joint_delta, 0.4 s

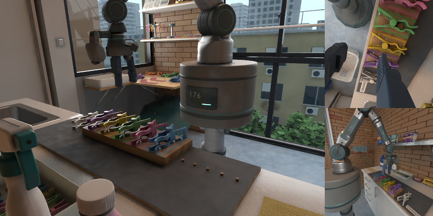R joints 27 28 125 0 27 64, 418 -201 206, 1 -1 -100, 100 -2 1, 60. Torso joints 411. Base. Camera 967 414 347, -76 -58 -28, -60 80 -3

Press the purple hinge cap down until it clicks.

R495503507505493501500 B500500500
